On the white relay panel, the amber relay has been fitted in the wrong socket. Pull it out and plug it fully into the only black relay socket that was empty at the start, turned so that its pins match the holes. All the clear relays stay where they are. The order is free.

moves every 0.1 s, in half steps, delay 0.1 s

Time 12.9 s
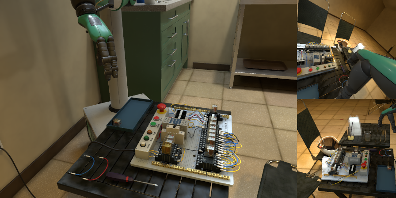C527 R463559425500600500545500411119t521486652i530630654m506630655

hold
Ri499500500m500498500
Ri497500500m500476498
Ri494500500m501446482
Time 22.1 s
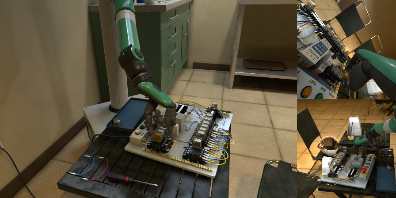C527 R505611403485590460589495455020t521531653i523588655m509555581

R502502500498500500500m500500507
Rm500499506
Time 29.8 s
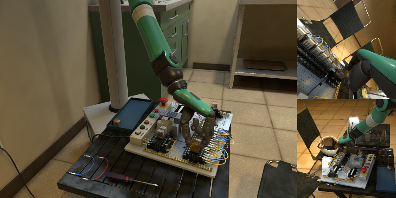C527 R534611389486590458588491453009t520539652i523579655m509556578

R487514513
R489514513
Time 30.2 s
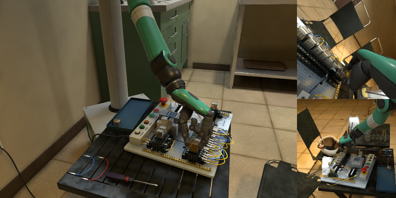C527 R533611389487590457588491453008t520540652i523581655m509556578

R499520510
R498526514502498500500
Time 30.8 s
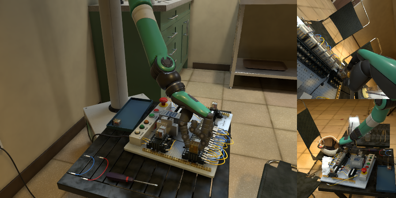C527 R534613389488589456588489453008t518539651i523579654m509556578

R490522517
R495514511
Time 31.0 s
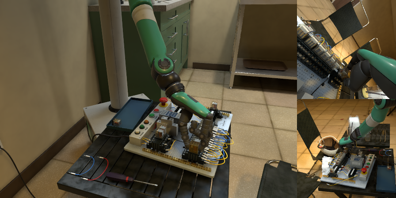C527 R534614389489589456587487453008t517539651i523579654m509556578

R497502506
R500496500
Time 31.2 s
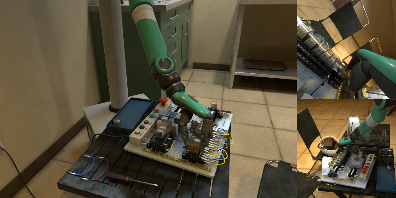C527 R534613389488589456587488453008t517539651i523579654m509556578

R500492496
R502490496
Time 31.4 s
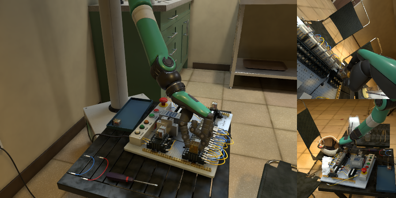C527 R534613389488589457588489453009t519539651i524579654m509556578

hold
hold
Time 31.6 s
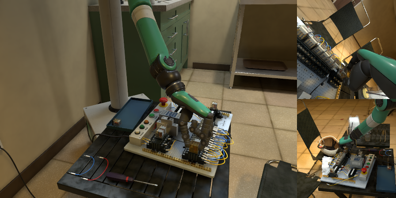C527 R534613389488590458588490454009t519539652i524579655m509556578

hold
R502498496t504528490i505470488
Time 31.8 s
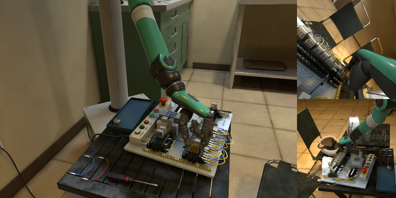C527 R534613389488590457588490454009t519539652i524579655m509556578

R502502496t500505499i500495499
Rt499500500i499501500
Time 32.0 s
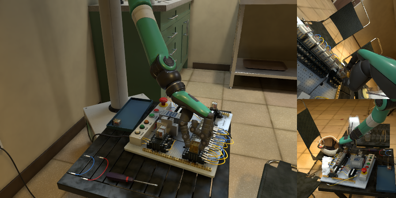C527 R534613389488590457588489454009t520538652i527579655m509556578

R500502502t499499500i498502500
R500492502t500500499i499503500
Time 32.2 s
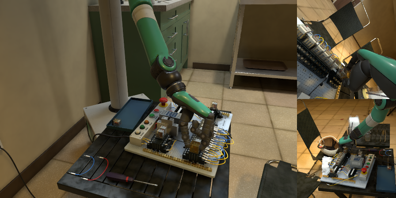C527 R534613389488590457588489454012t519536652i524580655m509556578

R500480502t500499500i499503500
R497472506t500493500i498507500m500499504
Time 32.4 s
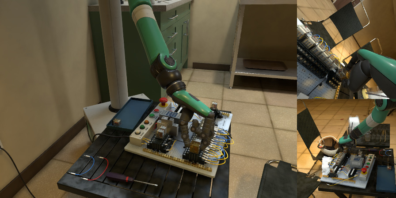C527 R534612388489590457588489454014t520535652i524581655m509556578

R497466508t501486501i498512500m500498509
R495460511t501482501i498516500m500498509
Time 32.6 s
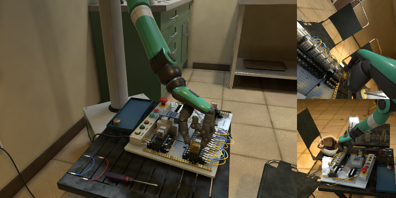C527 R534608389489590457588489454019t519531652i523586655m509555580

R490444521t502482501i499518500m500499509
R484430534t501483500i499518500m500500506
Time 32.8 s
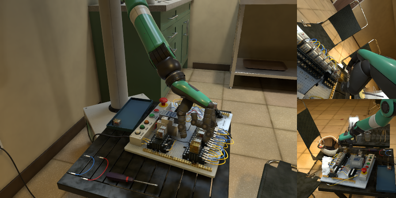C527 R534603390489590457588489454036t520519653i522597655m509554587

R481430540t501483500i500518500
R482440538t500486500
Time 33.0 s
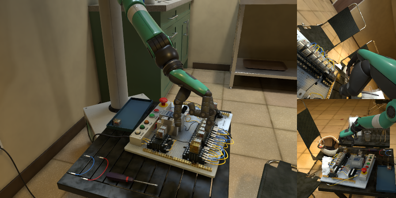C527 R532595395489590457588489454052t521509653i521609655m509554591

R487464525t500492500m500501501
R495488510
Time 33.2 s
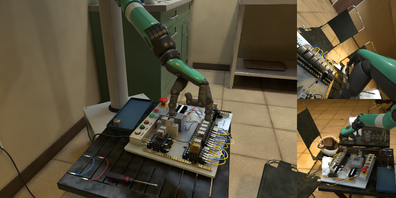C527 R530588398489590457588489454066t521500653i521617655m509554592

hold
hold
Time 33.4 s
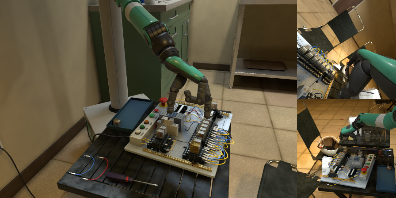C527 R529588399489590457588489454068t521498653i521618655m509555593

hold
hold
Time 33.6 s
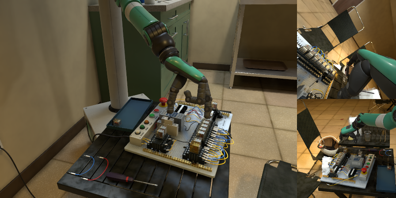C527 R529588399489590457588489454068t521498653i521618655m509555593

hold
hold
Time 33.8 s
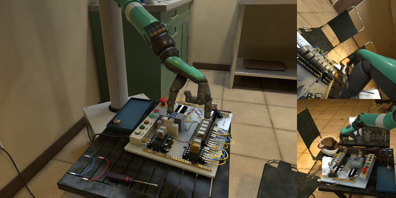C527 R529588399489590457588489454068t521498653i521618655m509555593

hold
hold
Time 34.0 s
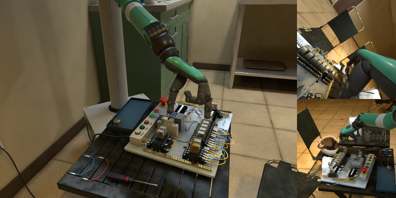C527 R529588399489590457588489454068t521498653i521618655m509555593

done
